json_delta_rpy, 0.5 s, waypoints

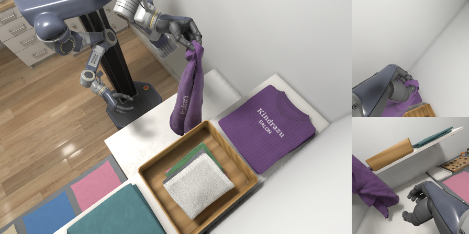R 413 -97 312, 45 76 -47, 86 -50 1, 36, tips 15 21 124, 21 72 125, 4 72 125, -12 72 122, -27 75 109. L 601 116 762, 95 -9 -31, -9 -100 0, 0, tips 18 -47 121, 21 -60 126, 4 -55 125, -12 -51 122, -28 -53 109. Base. Camera 920 -181 1286, -30 22 -93, 59 81 0

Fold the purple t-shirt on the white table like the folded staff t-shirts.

{"right": {"position": {"x": 2.3, "y": -0.2, "z": -1.9}, "rotation": {"roll": -0.3, "pitch": -2.1, "yaw": -1.2}, "grip": 0.38, "thumb": {"thumb_x": -0.1, "thumb_y": -0.1, "thumb_z": 0.0}, "index": {"index_x": 0.1, "index_y": 0.8, "index_z": 0.0}, "middle": {"middle_x": -0.1, "middle_y": 1.7, "middle_z": 0.1}, "ring": {"ring_x": 0.0, "ring_y": 0.3, "ring_z": 0.0}, "little": {"little_x": 0.0, "little_y": 0.2, "little_z": 0.0}}, "left": {"position": {"x": 0.0, "y": -4.4, "z": 0.3}, "rotation": {"roll": 0.4, "pitch": 0.0, "yaw": -0.6}, "thumb": {"thumb_x": 3.0, "thumb_y": -29.1, "thumb_z": -17.9}, "index": {"index_x": -2.2, "index_y": 25.2, "index_z": -11.7}, "middle": {"middle_x": 0.6, "middle_y": 8.4, "middle_z": -4.6}, "ring": {"ring_x": 0.0, "ring_y": -0.4, "ring_z": 0.0}, "little": {"little_x": 0.0, "little_y": -0.4, "little_z": 0.0}}, "base": {"forward": -0.3, "left": 0.1, "turn_left": 0.0}}
